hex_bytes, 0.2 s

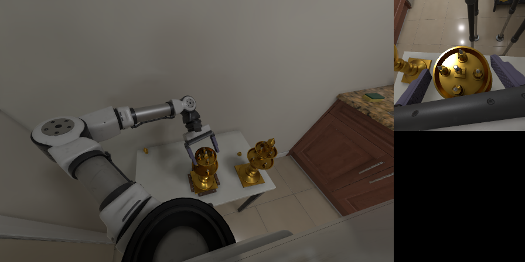R 38 482 294, 37 71 -60, -86 1 -51, 102. Base. Head -14 48. Camera 749, 0 74 67, 100 0 0

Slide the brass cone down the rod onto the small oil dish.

7E67E06908507C27B56FB800800800800800
